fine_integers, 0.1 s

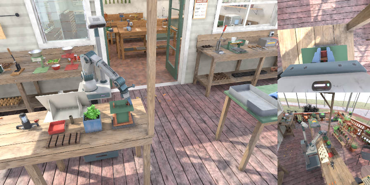R 554 376 201, 0 34 -94, 100 0 0, 19. Base. Camera 1790 224 1034, -85 16 -51, 20 98 -3
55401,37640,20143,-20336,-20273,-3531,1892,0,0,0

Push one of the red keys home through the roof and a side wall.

55383,37403,20203,-20334,-20276,-3528,49,-1,2,2
